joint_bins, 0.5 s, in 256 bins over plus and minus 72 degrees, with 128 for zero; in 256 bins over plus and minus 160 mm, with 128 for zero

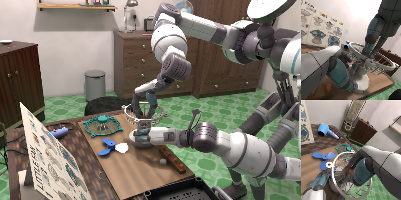R joints 143 12 -113 88 82 -98 137, 807 6 856, 1 0 -100, 42 -91 0, 25, tips 19 37 152, 34 80 154, 10 86 155. L joints 64 34 -28 103 67 -42 37, 806 48 776, 3 -84 -55, -98 7 -17, 72, tips 19 -11 154, 30 -112 155, 9 -94 154. Torso joints 277. Base. Camera 1246 836 1338, -45 -80 -40, -88 47 5

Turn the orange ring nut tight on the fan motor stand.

124 122 130 112 143 115 152 1 126 119 133 129 132 130 128 132 131 128 128 128 128 128 128 128 153 128 128 128 128 128 128 128 128 128 127 128 128 128
